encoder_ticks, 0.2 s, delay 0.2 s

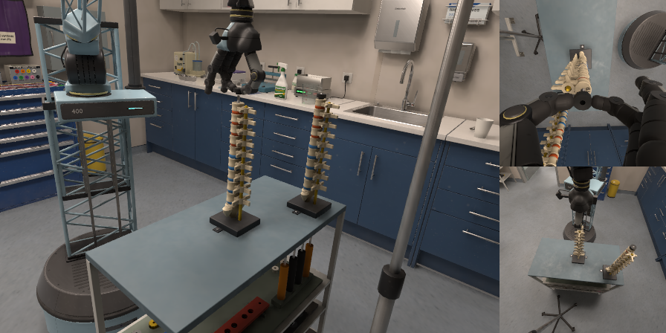R joints 7 37 50 84 -28 72 -149, 708 311 412, -1 2 -100, -97 -25 0, 25, tips 0 -25 158, 30 95 176, 0 23 159, -30 95 177. Torso joints 570. Camera 1521 -140 557, -79 49 -36, 50 86 6
2123,2467,2613,3006,1733,2866,355,25,0,-25,158,30,95,176,0,23,159,-30,95,177,570

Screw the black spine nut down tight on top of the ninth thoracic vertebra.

2124,2468,2613,3010,1732,2861,356,10,0,-22,156,30,95,176,0,18,158,-30,95,177,570
